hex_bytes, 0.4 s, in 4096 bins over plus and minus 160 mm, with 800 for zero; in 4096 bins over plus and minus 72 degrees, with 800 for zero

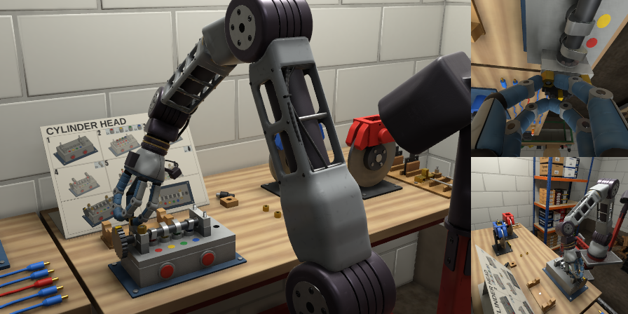R -235 453 1003, -37 87 -32, 67 1 -74, 10, tips 18 -14 146, 18 12 145, -18 3 146, -18 -6 145. Base. Camera 591, 0 30 95, 100 1 0

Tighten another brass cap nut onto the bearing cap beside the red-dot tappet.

800800800803800812FFF7F66569037F3A2698D800A1A9DE8005FB9BD800800800
